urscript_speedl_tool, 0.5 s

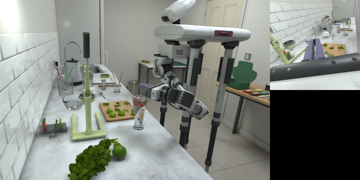R 46 235 835, -75 -4 67, 67 -3 74, 6. Base. Camera 1376, 1 30 96, 100 -4 0

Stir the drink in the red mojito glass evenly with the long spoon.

speedl(in_tool([-0.001, 0.006, 0.054, 0.01, -0.20, 0.03]), a=5)
rq_move(254)
set_base([0.000, 0.000, 0.000])
